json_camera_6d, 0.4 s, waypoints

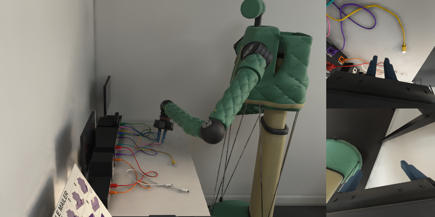R 365 182 2409, -35 82 46, -59 -57 57, 110. L -16 194 1917, -20 97 -11, 93 16 -32, 20. Base. Camera 889, 4 -95 -31
{"right": {"position": [0.365, 0.182, 2.409], "rotation": [-0.728, 0.071, -0.682, -0.590, -0.573, 0.569], "gripper": 0.110}, "left": {"position": [-0.016, 0.194, 1.917], "rotation": [0.295, 0.171, 0.940, 0.934, 0.157, -0.322], "gripper": 0.020}, "base": [0.000, 0.000, 0.000]}

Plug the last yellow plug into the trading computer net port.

{"right": {"position": [0.365, 0.182, 2.409], "rotation": [-0.726, 0.074, -0.683, -0.594, -0.569, 0.569], "gripper": 0.110}, "left": {"position": [0.058, 0.239, 1.885], "rotation": [-0.113, 0.145, 0.983, 0.994, 0.016, 0.112], "gripper": 0.020}, "base": [0.000, 0.000, 0.000]}
